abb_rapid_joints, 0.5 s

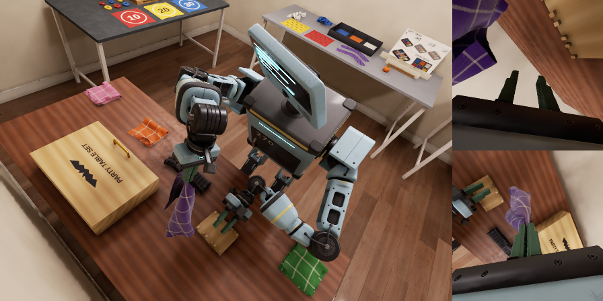R joints 142 12 -83 64 97 -104 -18, 584 -69 413, 21 -1 -98, 93 -31 21, 2. L joints 89 26 -88 125 1 -98 -54, 515 57 133, 89 -2 -46, -27 79 -55, 33. Torso joints 403. Base. Camera 871 170 1005, -57 -29 -76, -63 75 19
T_ROB_R: MoveAbsJ [142.1,11.8,-83.3,64.4,97.2,-104.2,-17.9], vmax, fine, tool0;
T_ROB_R: g_MoveTo 2.2;
T_ROB_L: MoveAbsJ [89.2,25.7,-87.6,124.7,0.9,-97.8,-54.2], vmax, fine, tool0;
T_ROB_L: g_MoveTo 32.8;
Set_torso [403.4];
Set_base [0.0,0.0,0.0];

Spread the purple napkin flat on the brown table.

T_ROB_R: g_MoveTo 4.2;
T_ROB_L: MoveAbsJ [94.2,19.8,-95.2,121.8,-5.2,-101.3,-63.7], vmax, fine, tool0;
Set_base [-0.2,-0.1,0.0];
